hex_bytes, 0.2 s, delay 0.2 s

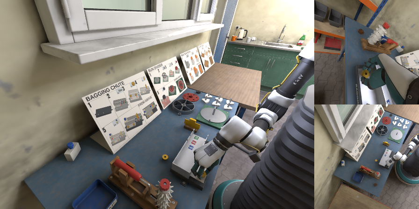R 202 534 320, 1 100 0, -92 0 -38, 20, tips 16 30 124, 25 64 125, 6 65 125, -10 43 56, -22 42 51. Base. Camera 586, 2 55 83, 100 -4 0

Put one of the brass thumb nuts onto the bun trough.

7F780180B7FC7FE7D6F377F57A282680C82780D80483E819800800800800800800800800800
